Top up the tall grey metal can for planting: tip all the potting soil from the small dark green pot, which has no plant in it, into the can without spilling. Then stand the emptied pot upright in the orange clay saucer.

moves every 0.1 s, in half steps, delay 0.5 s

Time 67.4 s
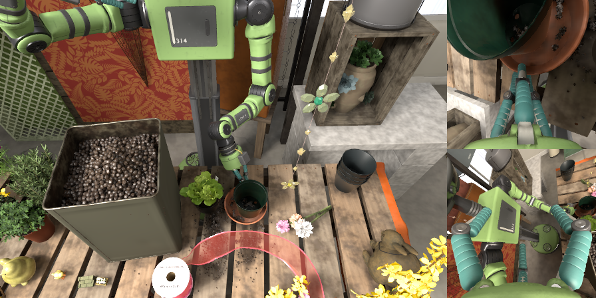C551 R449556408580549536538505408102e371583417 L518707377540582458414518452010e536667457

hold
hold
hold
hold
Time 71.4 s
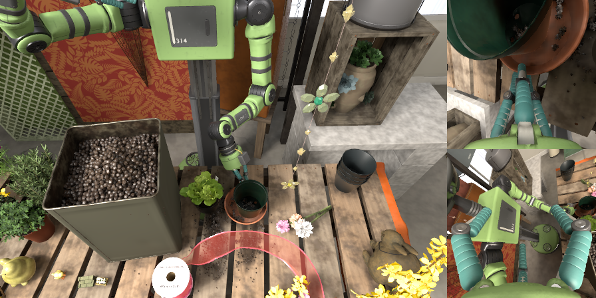C551 R449556408580549536538505408102e371583417 L518707377540582458414518452010e536667457

L500510502
L500508502
hold
hold
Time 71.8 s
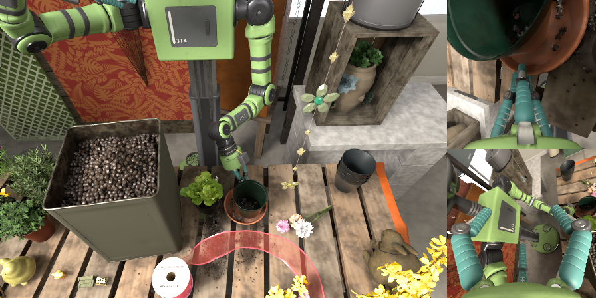C551 R449556408580549536538505408102e371583417 L518708377540582458414518452010e536668457

hold
hold
hold
hold
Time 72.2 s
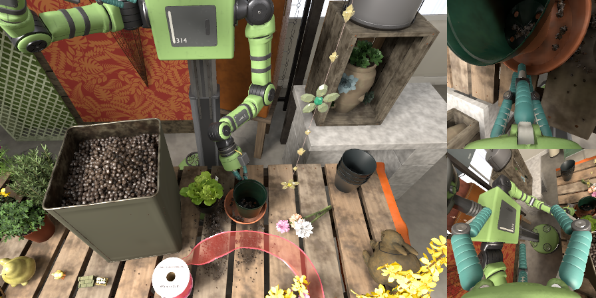C551 R449556409580549536538505408102e371583417 L518709377540582458414518452010e536668457

hold
hold
hold
hold
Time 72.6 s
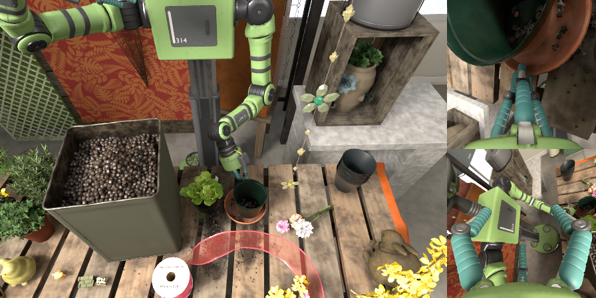C551 R449556409580549536538505408102e371583417 L518709377540582458414518452010e536668457

hold
hold
hold
hold
hold
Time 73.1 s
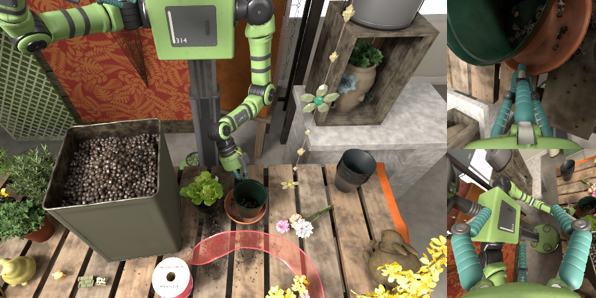C551 R449556409580549536538505408102e371583417 L518709377540582458414518452010e536668457

hold
hold
hold
hold
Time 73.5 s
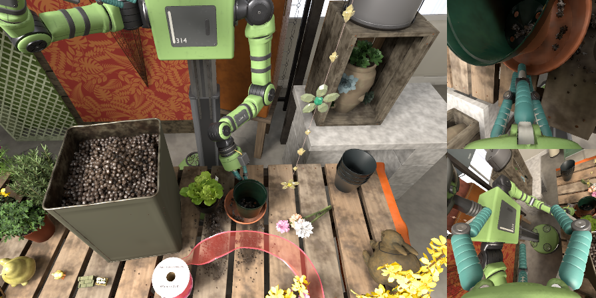C551 R449556409580549536538505408102e371583417 L518709377540582458414518452010e536668457

hold
hold
hold
hold
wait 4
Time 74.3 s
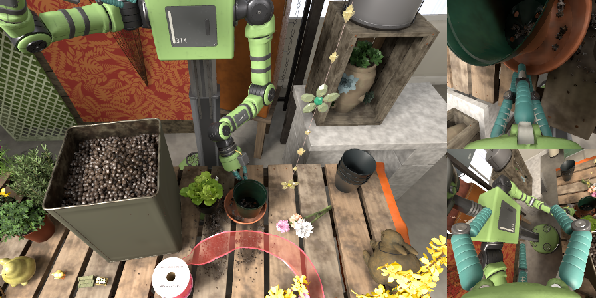C551 R449556409580549536538505408102e371583417 L518709377540582458414518452010e536668457

hold
hold
hold
hold
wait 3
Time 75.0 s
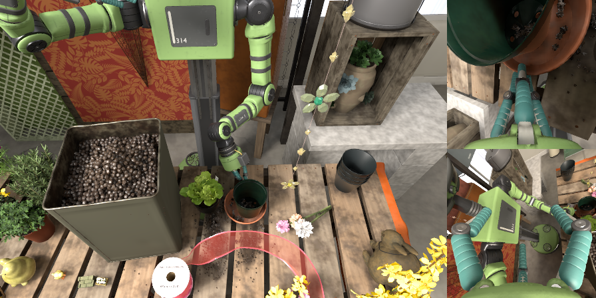C551 R449556409580549536538505408102e371583417 L518709377540582458414518452010e536668457

hold
hold
hold
hold
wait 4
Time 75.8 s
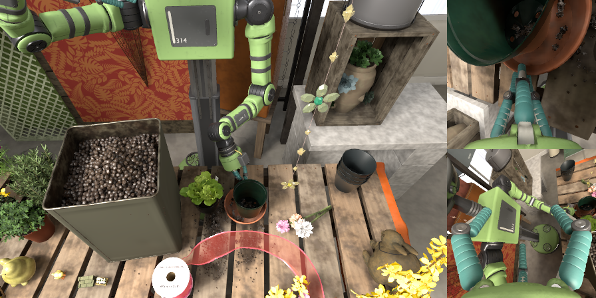C551 R449556409580549536538505408102e371583417 L518709377540582458414518452010e536668457

hold
hold
hold
hold
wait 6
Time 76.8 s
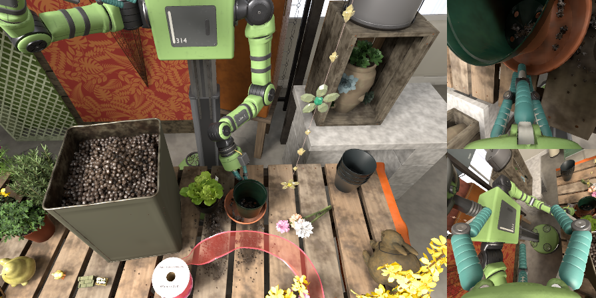C551 R449556409580549536538505408102e371583417 L518709377540582458414518452010e536668457

hold
hold
hold
hold
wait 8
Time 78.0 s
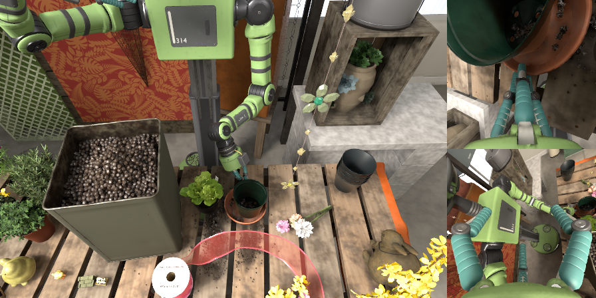C551 R449556409580549536538505408102e371583417 L518709377540582458414518452010e536668457

hold
hold
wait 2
L498506502500500500500
L498504502
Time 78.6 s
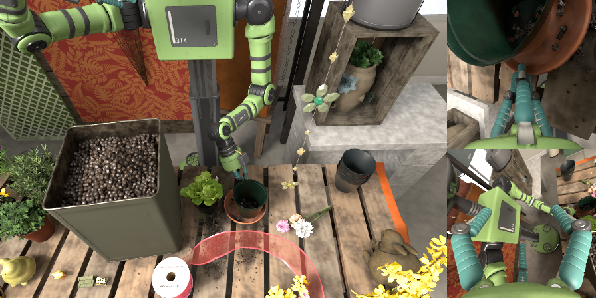C551 R449556409580549536538505408102e371583417 L518709377540582458414518452010e536668457

hold
L498504502500500500510
L498504502500500500508
hold
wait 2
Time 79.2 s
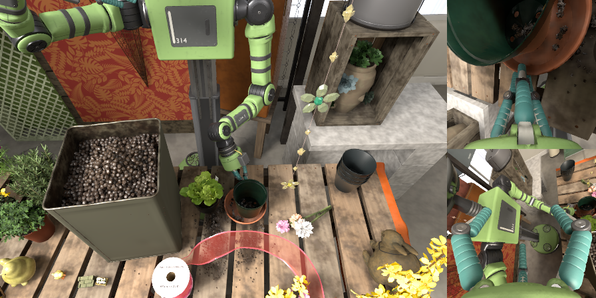C551 R449556409580549536538505408102e371583417 L518709377540581458414518452010e536668457

L502500500
hold
hold
hold
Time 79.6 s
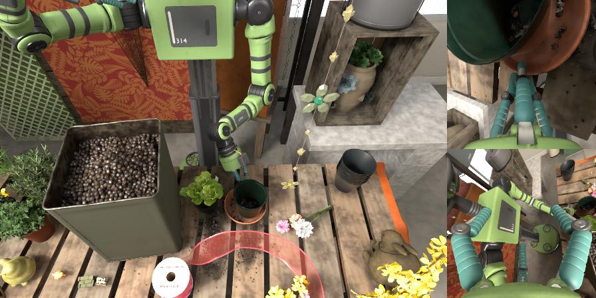C551 R449556409580548536538505408102e371583417 L517709377540582458414517452018e536668457

hold
hold
hold
hold
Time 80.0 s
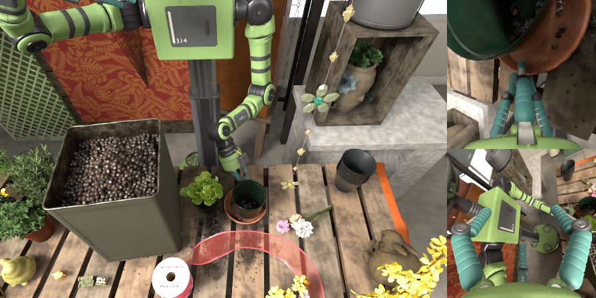C551 R449556409580549536538505408102e371583417 L518709377540582458414518452018e536668457

hold
hold
L500500500500500500482
hold
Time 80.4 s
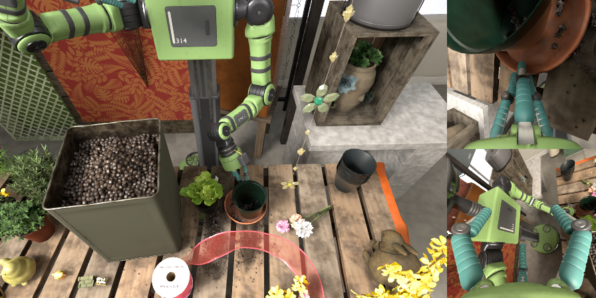C551 R449556409580549536538505408102e371583417 L518709377540582458414518452018e536668457

hold
hold
hold
hold
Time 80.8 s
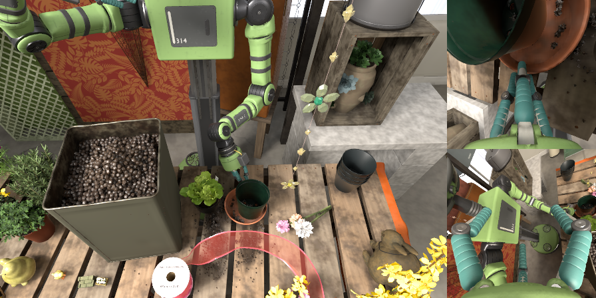C551 R449556409580549536538505408102e371583417 L518709377540582458414518452018e536668457

hold
hold
hold
hold
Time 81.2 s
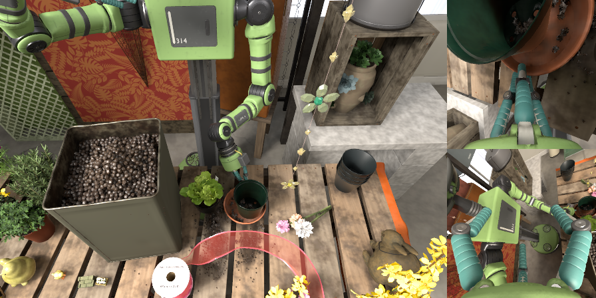C551 R449556409580549536538505408102e371583417 L518709376540582458414517452010e536668457

hold
hold
hold
hold
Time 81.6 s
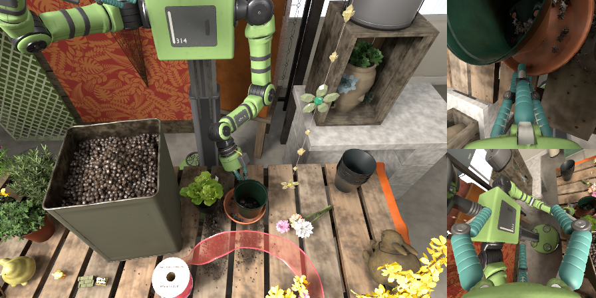C551 R449556409580549536538505408102e371583417 L518709377540582458414518451010e536668457

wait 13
L498492502498500502500
L495484503496500501500
L493476503494498501500
L492474500492496500500
L488480500492494500500
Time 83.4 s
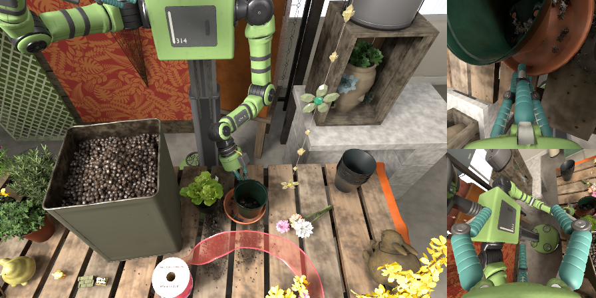C551 R449556409580549536538505408102e371583417 L518709377540582459414518451010e536668457

L487490502494494499500
L487498504
L493508503
L495512503498500500500
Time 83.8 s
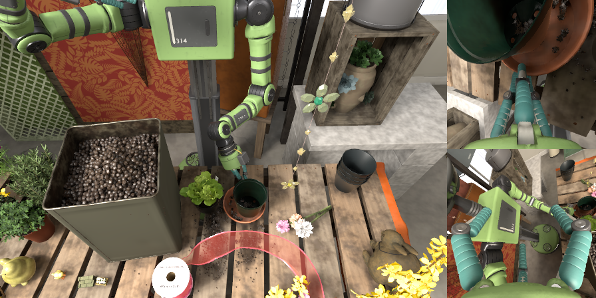C551 R449556408580548536538505408102e371583417 L517708377540582459414517451010e536668457

L498512502
L500508502
L500506500502500500510
L500504502502500500508
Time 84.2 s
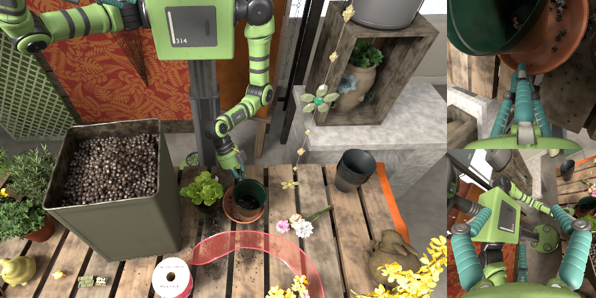C551 R449556408580548536538505408102e371583417 L516707377542581459416517449010e533668457

Le505498495
hold
hold
hold
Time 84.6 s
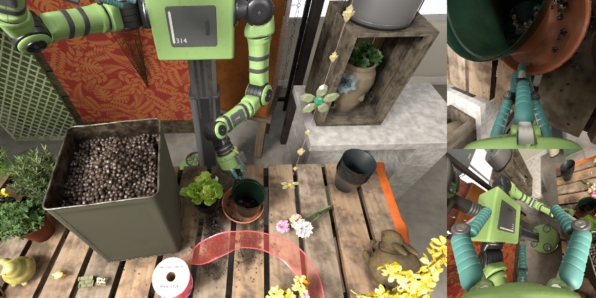C551 R449556409580549536538505408102e371583417 L515709377541581459416517449010e533668457

hold
hold
hold
hold
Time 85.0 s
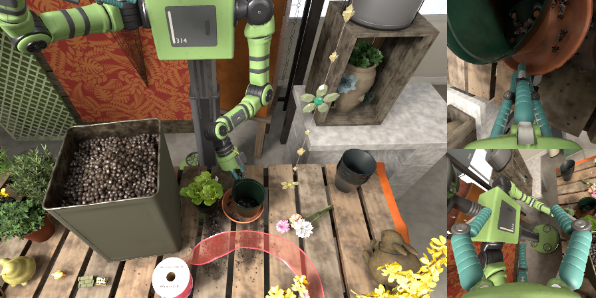C551 R449556409580549536538505408102e371583417 L515709377541582460416517448010e533668456

hold
hold
hold
hold
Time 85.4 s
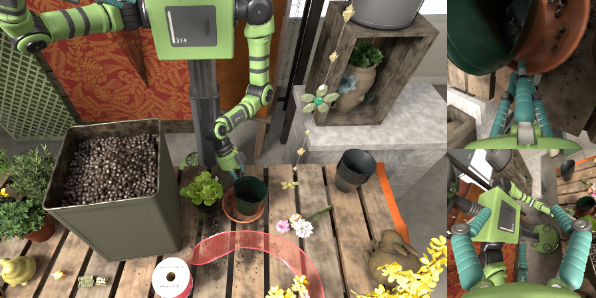C551 R449556409580548536538505408102e371583417 L515709378541582459416517449018e534668456

hold
hold
hold
L500500500500500500482
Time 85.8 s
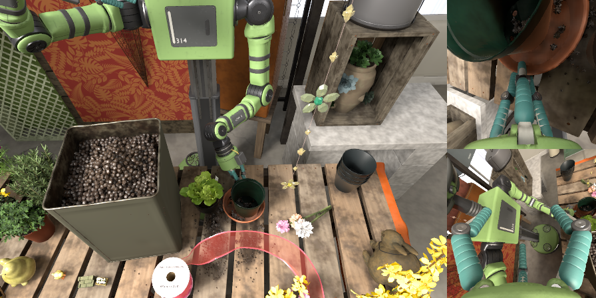C551 R449556409580549536538505408102e371583417 L515709378541582459416517449018e534668456

hold
hold
hold
L498500502500500500500
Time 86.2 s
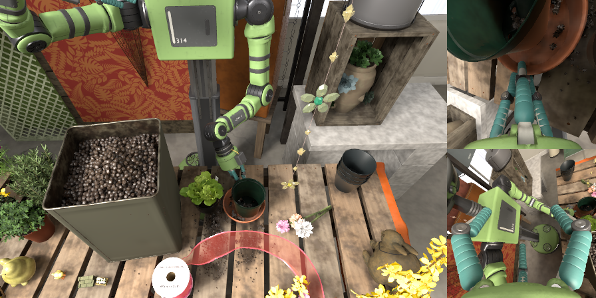C551 R449556409580549536538505408102e371583417 L515709378541582460416517449018e534668456

hold
hold
hold
hold
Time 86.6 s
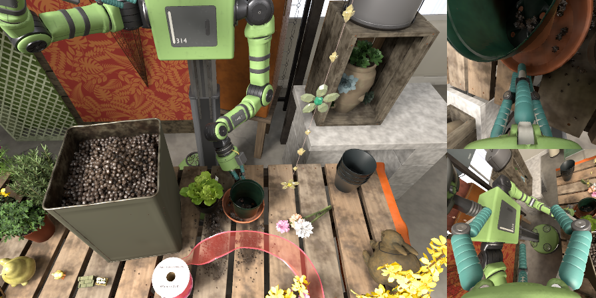C551 R449556409580549536538505408102e371583417 L516709377541582460416517448010e534668456

hold
hold
hold
hold
